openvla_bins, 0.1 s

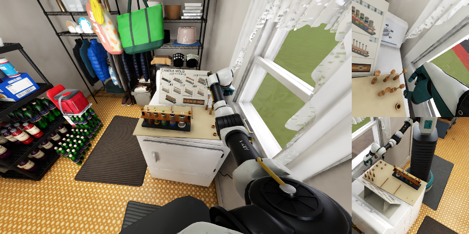R 324 -137 824, 0 73 69, 70 -49 52, 13, tips 15 27 124, 15 67 125, 7 43 74, -10 40 66, -22 39 60. Base. Head -26 43. Camera 1558, 0 -73 -69

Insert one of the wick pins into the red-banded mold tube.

128 128 130 128 128 128 35 128 128 128 128 128 128 128 128 128 128 128 128 128 128 128 128 128 128 128 128
